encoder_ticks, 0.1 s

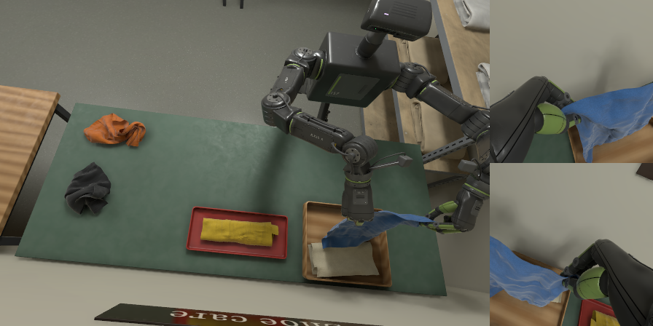R joints 106 23 -72 69 73 -74 54, 641 -60 338, 14 34 -93, 99 -1 14, 0, tips 16 43 124, 25 50 126, 6 45 124, -10 43 56, -22 42 51. L joints 109 35 -78 73 83 -68 46, 639 142 342, 15 -36 -92, -99 1 -17, 0, tips 17 -42 125, 25 -52 126, 6 -45 125, -10 -43 56, -22 -42 51. Torso joints 378. Base. Camera 760 -439 1005, -34 4 -94, -9 99 8
3252,2308,1233,2837,2876,1204,2660,0,16,43,124,25,50,126,6,45,124,-10,43,56,-22,42,51,3290,2446,1160,2877,2991,1272,2572,0,17,-42,125,25,-52,126,6,-45,125,-10,-43,56,-22,-42,51,378,0,0,2048

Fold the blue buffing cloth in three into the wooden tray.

3263,2289,1238,2797,2866,1218,2637,0,21,81,101,17,29,115,4,29,113,-10,43,56,-21,42,51,3292,2436,1166,2852,2980,1289,2554,0,21,-84,101,18,-31,116,4,-28,112,-10,-44,56,-21,-41,51,378,0,0,2048
